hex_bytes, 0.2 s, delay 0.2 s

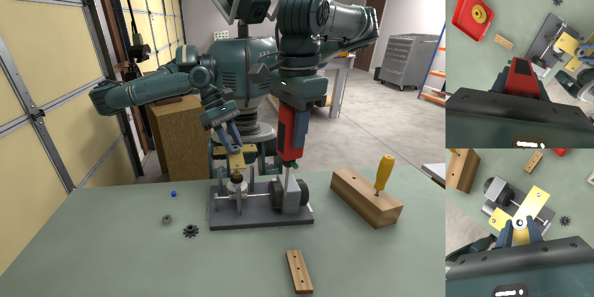R 13 312 564, 37 86 -34, -68 1 -73, 29. L 124 208 406, 0 100 -1, -28 1 96, 42. Base. Camera 526, -3 49 87, 100 6 0

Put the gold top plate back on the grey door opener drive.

7CD7F88537F680A80AFFF800800800800800800B5A800800800
